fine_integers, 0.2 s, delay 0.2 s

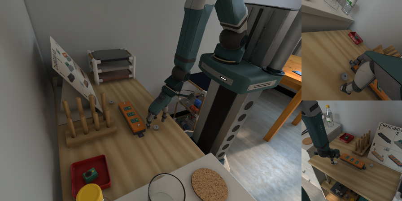R 470 110 818, 0 0 -100, 98 22 0, 43, tips 15 7 124, 15 86 126, 7 44 74. Camera 727 548 1298, -36 -73 -58, -92 39 8
47023,11013,81764,-19598,-24551,-42,4330,1489,688,12420,1518,8639,12562,657,4397,7401

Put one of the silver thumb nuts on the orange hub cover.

46710,11029,80863,-19621,-24547,-26,3643,1489,1188,12420,1518,8239,12562,659,4400,7410
